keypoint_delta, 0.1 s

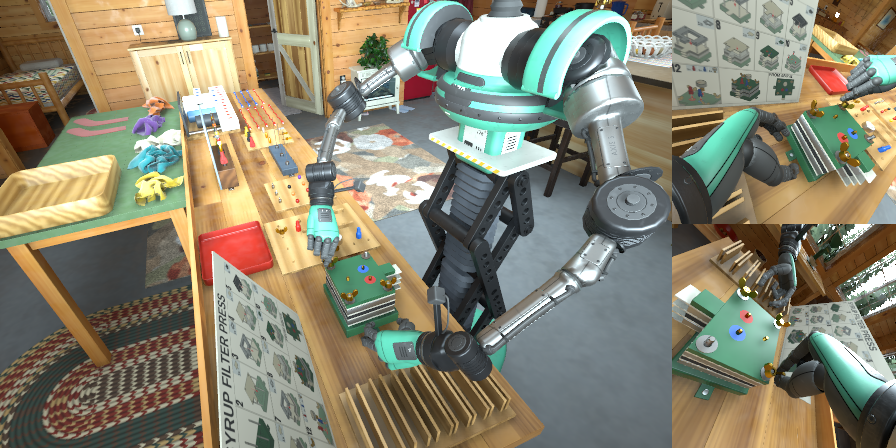R -59 597 680, -18 97 -15, 21 -11 -97, 0, tips 15 38 124, 16 53 126, 6 45 63, -11 43 56, -22 42 51. L 75 632 499, -2 56 83, 97 -17 14, 45, tips 15 -17 124, 24 -77 125, 7 -77 125, -10 -40 66, -21 -40 59. Base. Camera 719, -3 58 81, 100 5 0

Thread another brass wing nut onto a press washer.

R500500500t501500500i500501500m500500500r500500500l500500500 L500500500504499500496501499t500500500m500500500r500500500l500500499 B500500500
